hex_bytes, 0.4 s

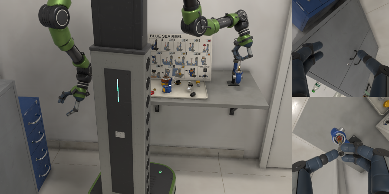R 541 606 1668, -5 100 5, -63 -7 77, 4, tips 0 -12 129, 12 9 130, -12 9 130. L -430 783 1432, -70 71 -5, 53 47 -70, 72, tips 0 45 145, 12 -44 146, -12 -44 146. Base. Camera 1567, 0 45 89, 100 0 0

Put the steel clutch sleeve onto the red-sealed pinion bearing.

7FB7EA923800800800FFF8008008008008008008008008008008008008008008006C3800800800800800800800800800800800800
